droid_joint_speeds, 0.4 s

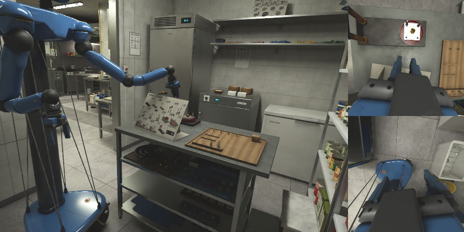R joints 0 -31 140 0 -100 -4, 268 -216 963, 15 0 -99, 8 -100 1, 94. L joints 29 49 64 -14 -94 36, 646 585 1117, 16 37 -92, 92 -38 1, 24. Torso joints 780. Base. Camera 1104 -964 1383, -28 92 -26, 95 30 5

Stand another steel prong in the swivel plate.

[0.02, 0.01, -0.01, 0.01, 0.00, -0.02, 0.00, -0.01, 0.00, 0.00, -0.01, 0.00, 0.01, 0.74, 0.000, 0.134, -0.063, 0.109]
